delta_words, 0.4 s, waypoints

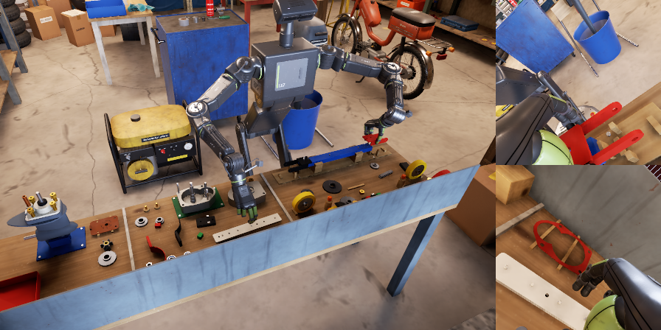R 15 1024 935, 0 100 1, 41 1 -91, 52, tips 15 13 124, 23 80 125, 6 80 125, -10 40 66, -22 39 60. L 632 977 1406, 0 100 0, 37 0 -93, 45, tips 15 -14 125, 24 -75 126, 7 -75 125, -10 -43 56, -22 -41 51. Base. Camera 1089, 1 64 77, 100 -1 0

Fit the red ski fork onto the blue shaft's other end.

R up 1 tipaway 0 open 1t500500500i500500500m500500500r500500500l500500500 L down 4 tipaway 0 close 15t502472494i499514498m499515495r500500499l501501501 B500500500
